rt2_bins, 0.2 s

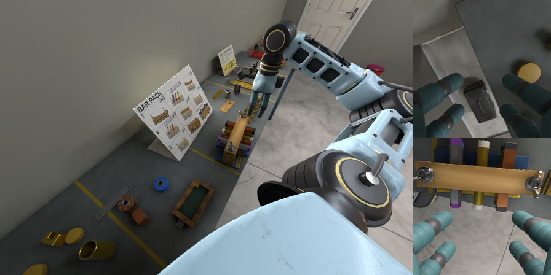R 354 -445 252, 0 0 -100, 59 -81 0, 59, tips 19 -38 131, 19 38 131, -19 38 131, -19 -38 131. L 401 510 181, 0 0 -100, 1 -100 0, 38, tips 19 27 131, 19 -26 131, -19 -27 131, -19 27 132. Base. Head -35 50. Camera 115 -45 576, 53 -38 -76, -58 -81 0

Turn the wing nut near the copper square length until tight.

1 128 128 128 128 128 128 119 128 128 128 128 128 128 128 128 128 128 128 128 128 128 128 128 128 128 168 128 128 128 128 128 128 128 128 128 128 128 128 128 128 128 128 128
